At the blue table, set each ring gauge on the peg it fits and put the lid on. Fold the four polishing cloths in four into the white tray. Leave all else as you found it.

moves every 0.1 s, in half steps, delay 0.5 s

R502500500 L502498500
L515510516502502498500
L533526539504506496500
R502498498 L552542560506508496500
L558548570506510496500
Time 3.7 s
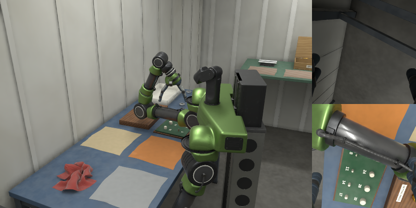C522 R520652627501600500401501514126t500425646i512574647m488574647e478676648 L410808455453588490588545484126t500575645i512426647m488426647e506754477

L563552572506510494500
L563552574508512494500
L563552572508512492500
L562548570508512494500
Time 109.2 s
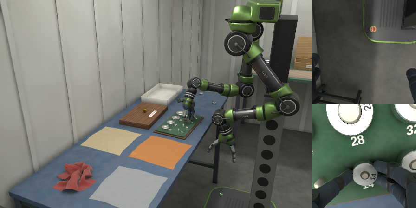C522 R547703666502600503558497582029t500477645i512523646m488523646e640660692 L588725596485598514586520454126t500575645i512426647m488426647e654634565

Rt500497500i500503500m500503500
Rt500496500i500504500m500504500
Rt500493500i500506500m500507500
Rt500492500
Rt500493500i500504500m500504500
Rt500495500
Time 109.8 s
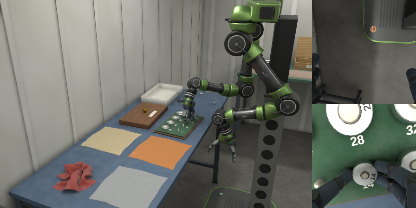C522 R547702666502600503558497581031t500475645i512524646m488524647e640660692 L588725596485598514586520454126t500575645i512426647m488426647e654634565

Rt500496501
hold
Rt500499501
hold
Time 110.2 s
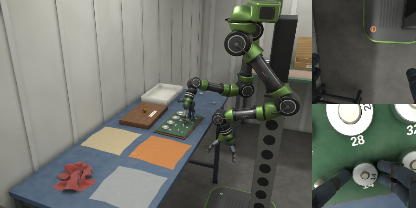C522 R547703666502600503558497581043t500469645i512529646m488530647e640660692 L588725596485598514586520454126t500575645i512426647m488426647e654634565

hold
R500478500t500501500
R502454500
R502436504t500502500
R504438512500502500500t500502500
R509448528500506498500
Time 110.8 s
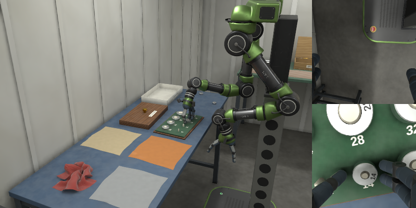C522 R547702666501600503558497581049t500465646i512531646m488531647e640660692 L588725596485598514586520454126t500575645i512426647m488426647e654634565

R514458544500512498500
R520472567500518498500
R525484585502524500500i500501500m500501500
R529494599502526500500
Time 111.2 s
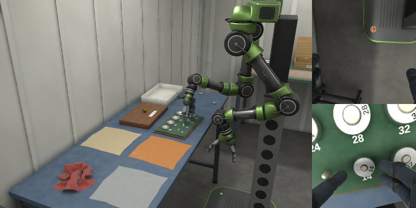C522 R547695667501600503558497581048t500466646i512531646m488531647e639660692 L588725596485598514586520454126t500575645i512426647m488426647e654634565

R532498603502528500500
R532500607500528500500
R532500607502528500500
R532500609502528500500
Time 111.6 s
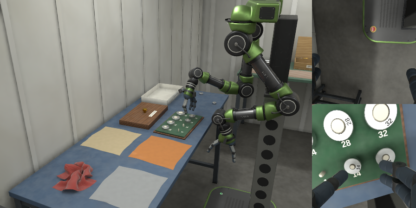C522 R549688675502600502564497577047t500467646i512531646m488531647e640660692 L588725596485598514586520454126t500575645i512426647m488426647e654634565

R532500607502528498500
R532500609502528498500
R532500609502528498500t500499500i500501500
R532500609502528500500
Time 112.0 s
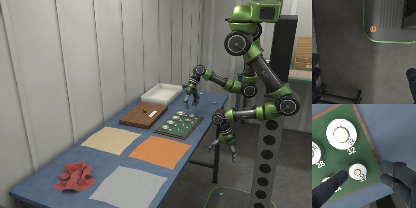C522 R555688693502600501576497565048t500467646i512532646m488532647e646659691 L588725596485598514586520454126t500575645i512426647m488426647e654634565

R532500607502528500500
R532500609502528500500
R530500609502528500500m500501500
R530500609502528498500
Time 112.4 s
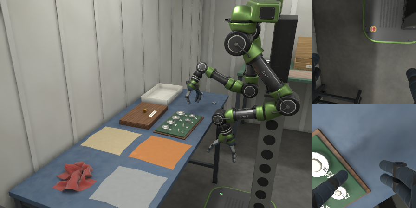C522 R560688711503600501586497552048t500467646i512532646m488532647e649659688 L588725596485598514586520454126t500575645i512426647m488426647e654634565

R532500609502528498500
R532500609502528498500
R532498609502528500500i500501500
R532498607502528500500
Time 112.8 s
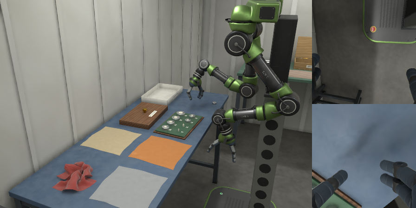C522 R566688730503600500593497536049t500466646i512532646m488532647e646659687 L588725596485598514586520454126t500575645i512426647m488426647e654634565

R532498607502528500500
R532500607502528498500
R532500607502528498500t500499500m500501500
R532498607502528498500
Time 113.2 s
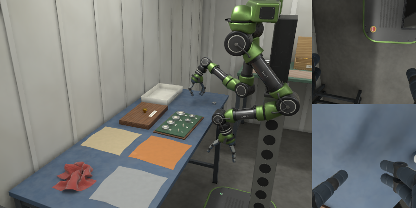C522 R572688749504600500598497520049t500466646i512532646m488533646e641660690 L588725596485598514586520454126t500575645i512426647m488426647e654634565

R532498607502528500500
R532498607502528500500
R534498607502528500500i500501500
R532498607502528500500
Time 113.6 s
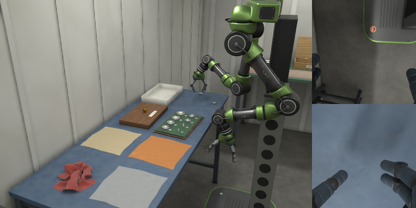C522 R577688767504600499600496503050t500466646i512533646m488533646e636659697 L588725596485598514586520454126t500575645i512426647m488426647e654634565

R532500601502528500500
R525514577502522500500
R516524549
R507522522502506500500
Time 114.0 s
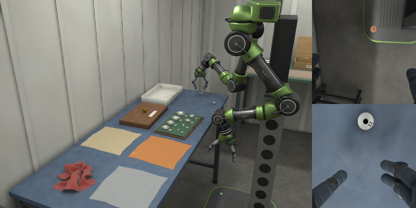C522 R583688786504600499599496486051t500465646i512533646m488533646e632658708 L588724596485598514586520454126t500575645i512426647m488426647e654634565

hold
hold
hold
hold
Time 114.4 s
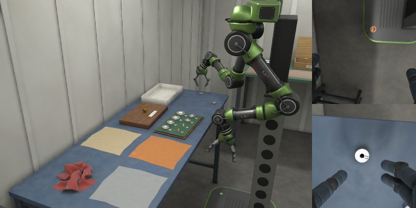C522 R588689802503600498596496472051t500465646i512534646m488533646e630655719 L588724597485598514586520454126t500575645i512426647m488426647e654634565

hold
R500520496
R498538494500498500500
R496552492
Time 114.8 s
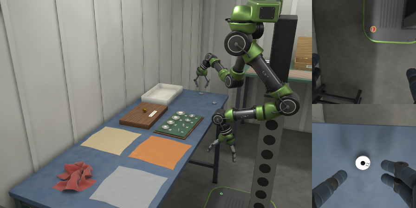C522 R589692804503600499595496470051t500465646i512534646m488533646e630655720 L588724596485598514586520454126t500575645i512426647m488426647e654634565

R496548492500498500500
R496542494500498500500
R498536496
R500532498
R500528498
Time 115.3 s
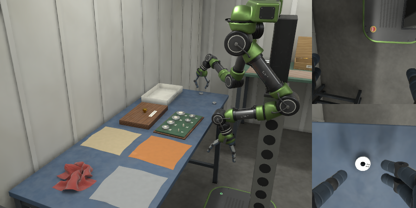C522 R588694804504600499595496470051t500465646i512534646m488533646e630655719 L588724597485598514586520454126t500575645i512426647m488426647e654634565

R500520498
hold
hold
hold
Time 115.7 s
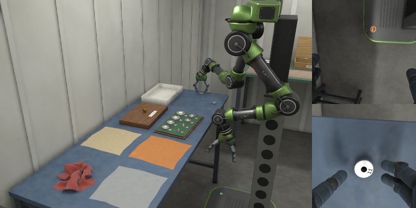C522 R588702803504600499596496471051t500465646i512534646m488533646e630655718 L588724597485598514586520454126t500575645i512426647m488426647e654634565

Rt500509500i500492500m500492500
Rt500512500i500488500m500488500
R502500498t500512500i500488500m500488500
Rt500508500i500489500m500489500
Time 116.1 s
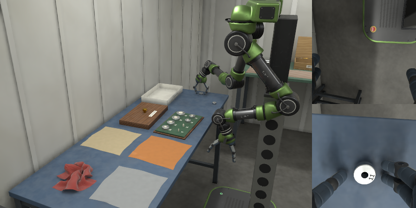C522 R588706803504600499596496472051t500466646i512534646m488533646e631656718 L588724597485598514586520454126t500575645i512426647m488426647e654634565

Rt500504499i500498500m500497500
Rt500508497i500496498m500496498
Rt500513495i500494497m500493497
Ri500492497m500492497
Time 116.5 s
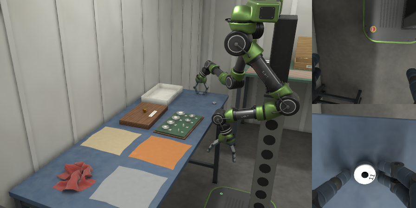C522 R588706803503600499596496472035t500473646i512526646m488526647e631656717 L588725596485598514586520454126t500575645i512426647m488426647e654634565

Rt500512496i500491498m500490497
hold
hold
R500474498
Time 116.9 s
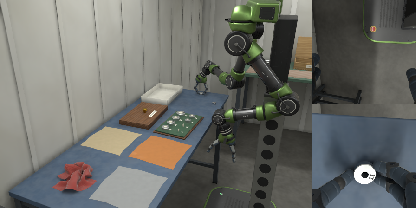C522 R588707803504600499596496472027t500478645i512522646m488521646e631656717 L588725596485598514586520454126t500575645i512426647m488426647e654634565

R500450498
R498432496
R498430492
R495436480
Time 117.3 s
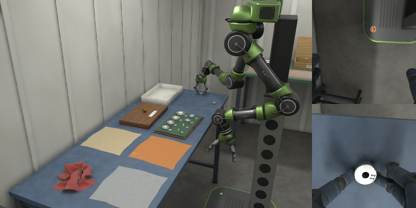C522 R588707803504600499596496472025t500479644i512522646m488521646e631656717 L588724597485598514586520454126t500575645i512426647m488426647e654634565

R491446468500496500500
R484460449500488500500
R480470431500480500500
R473482413500474500500
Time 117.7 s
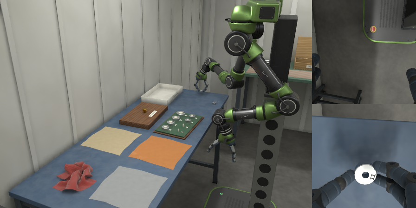C522 R588699803504600499596496472025t500479644i512522646m488521646e631656718 L588724597485598514586520454126t500575645i512426647m488426647e654634565

R469490401500472500500
R466496393498472500500
R466498389498472500500
R468500389498472500500
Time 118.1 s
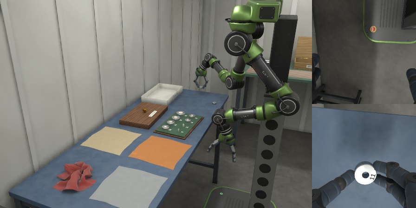C522 R586690797504600499597496475025t500479644i512522646m488521646e630656716 L588724597485598513586520454126t500575645i512426647m488426647e654634565

R468500389500472500500
R466500389500472500500
R466498389498472500500
R466498389498472500500
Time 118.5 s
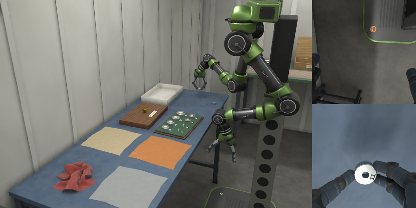C522 R580689780504600500600496491025t500479644i512522646m488521646e632658707 L588724596485598514586520454126t500575645i512426647m488426647e654634565

R466498391498472500500
R466500391498472500500
R466500391498472500500
R466500389498472500500
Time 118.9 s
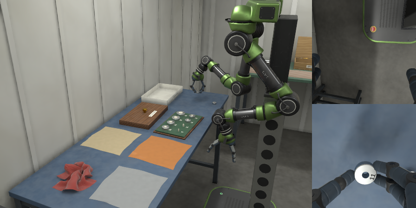C522 R574689761504600501600496508025t500479644i512522646m488521646e636659697 L588724596485598514586520454126t500575645i512426647m488426647e654634565

R466498389500472502500t500510497i500490497
R466498389500472502500
R466500389498474502500
R466500391498472500500
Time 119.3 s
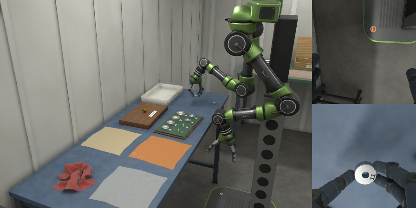C522 R568689742504600501597496525025t500479644i512522646m488521646e641660690 L588725596485598514586520454126t500575645i512426647m488426647e654634565

R464500391498472500500
R464498391498472500500
R464500389498472500500
R466500389498472502500
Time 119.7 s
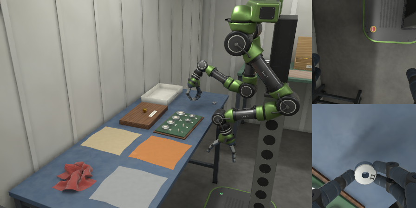C522 R562688723504600503591495541025t500479645i512521646m488521646e646659688 L588725596485598514586520454126t500575645i512426647m488426647e654634565

R466500389498472502500
R466498391498472502500
R464498391498472500500
R464498391498474500500
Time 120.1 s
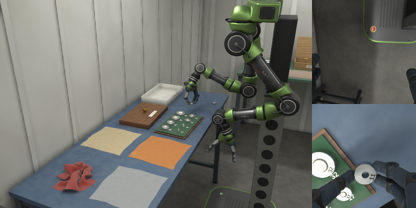C522 R556689704504600503583495556025t500479645i512521646m488521646e647659689 L588725596485598514586520454126t500575645i512426647m488426647e654634565

R464498389498474500500
R464498389498472500500
R464500391498472500500
R468502399498472500500
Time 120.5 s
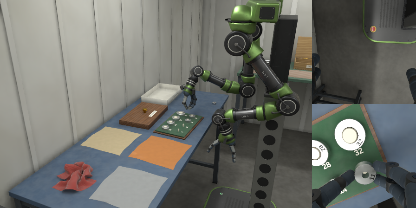C522 R550689686503600504572495569025t500479645i512521646m488521646e643660691 L588725596485598514586520454126t500575645i512426647m488426647e654634565

R473508411498474500500
R480518433498482500500
R486528454498490500500
R493538476
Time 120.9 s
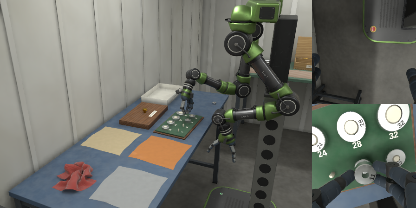C522 R543689667503600504560495580025t500479645i512521646m488521646e634660691 L588725596485598514586520454126t500575645i512426647m488426647e654634565

R498542492
R502532500
R502516502
hold
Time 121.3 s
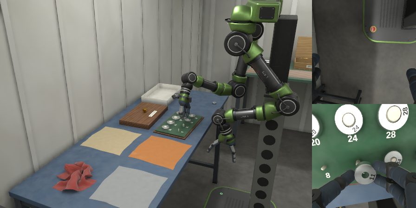C522 R538691652502600504548495587025t500479645i512521646m488521646e626659688 L587725596485598514586520454126t500575645i512426647m488426647e654634565

hold
hold
hold
hold
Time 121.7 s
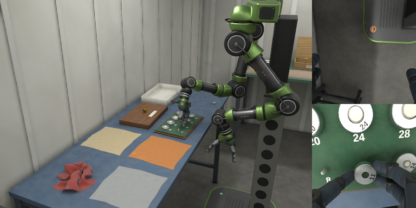C522 R538697650502600504548496588025t500479645i512521646m488521646e625659687 L588725596485598514586520454126t500575645i512426647m488426647e654634565

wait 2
R502502502
R504506502500500502500
R504508502
R504510502
R502510500
R500512500
R500512500
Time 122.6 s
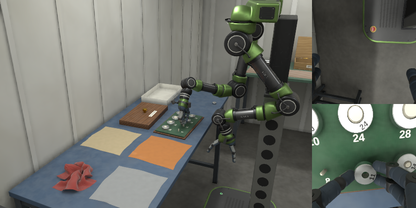C522 R538698650502600504548496588025t500479645i512521646m488521646e626659688 L588725596485598514586520454126t500575645i512426647m488426647e654634565

R502512502
R502512502
R502512500
hold
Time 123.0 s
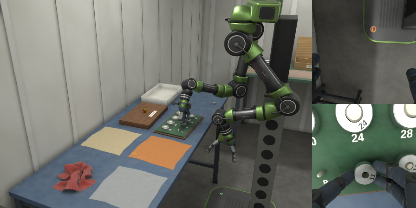C522 R538699650501600504548496588025t500479645i512521646m488521646e627659688 L588725596485598514586520454126t500575645i512426647m488426647e654634565

hold
hold
R502500502t500507498i500492497m500493498
Rt500503499i500497499m500498499
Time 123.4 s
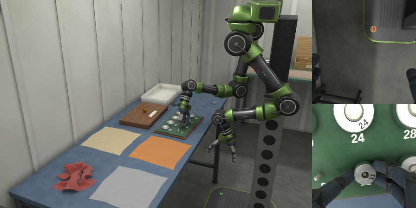C522 R538702650501600504548496588025t500479645i512521646m488521646e627659688 L588725596485598514586520454126t500575645i512426647m488426647e654634565

Rt500499500i500501500m500501500
Rt500498500i500503500m500502500
Rt500497500i500504500m500503500
Rt500496500i500504500m500505500
R500500500t500493500i500506500m500507500
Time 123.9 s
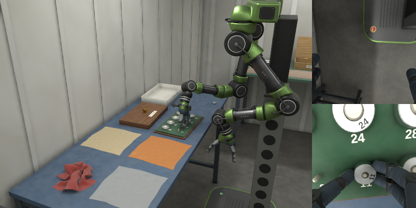C522 R538703650501600504548496588025t500478645i512521646m488521646e627659688 L588725596485598514586520454126t500575645i512426647m488426647e654634565

Rt500492500
Rt500492501
Rt500494501
hold
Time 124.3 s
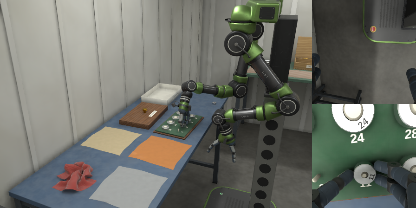C522 R538703650501600504548496588031t500476645i512524646m488523646e628659688 L588725596485598514586520454126t500575645i512426647m488426647e654634565

hold
R502478500
R502456502
R502438504t500501500
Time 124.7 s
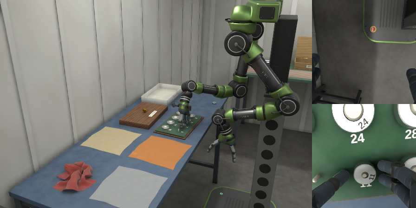C522 R538702650501600504548496588044t500468645i512529646m488529646e627659688 L588725596485598514586520454126t500575645i512426647m488426647e654634565

R506438510t500503500
R515446522500504500500
R523458535500510500500
R536472555500520500500
R546484570500528500500i500501501
